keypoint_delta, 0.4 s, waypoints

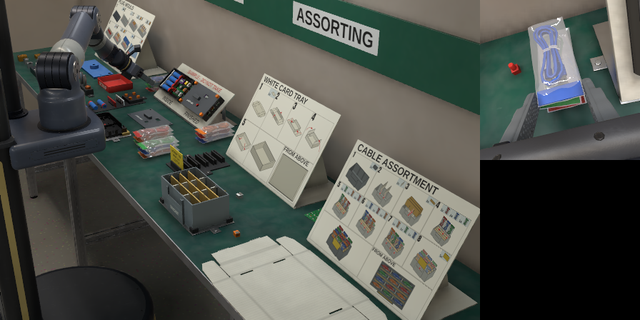R -387 949 2704, 62 68 40, 55 0 -83, 56. Base. Camera 1000, 0 44 90, 100 0 0

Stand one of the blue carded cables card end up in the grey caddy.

R505393455490513490487513498 B500500500
